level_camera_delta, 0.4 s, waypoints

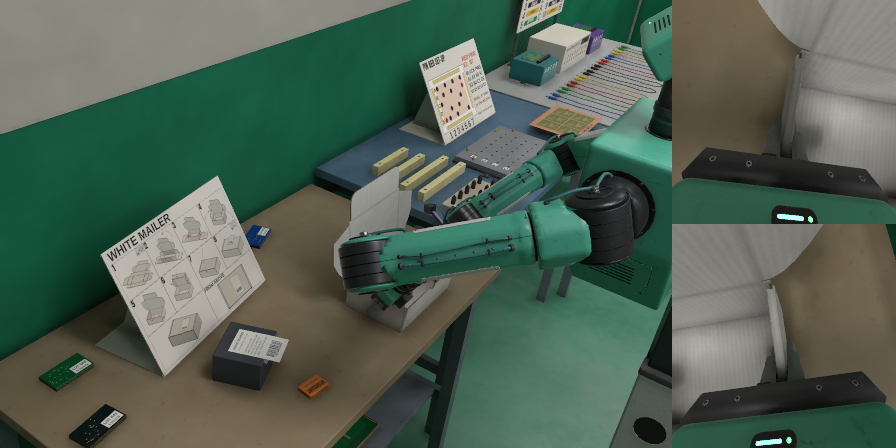R 329 1120 1655, -40 87 28, 57 -1 82, 9. L 193 1122 1451, -40 87 28, 57 0 82, 9. Base. Camera 1152, 5 52 85, 100 -9 0

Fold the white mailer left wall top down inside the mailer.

R502526498499498500498 L500527499500499501498 B500500500
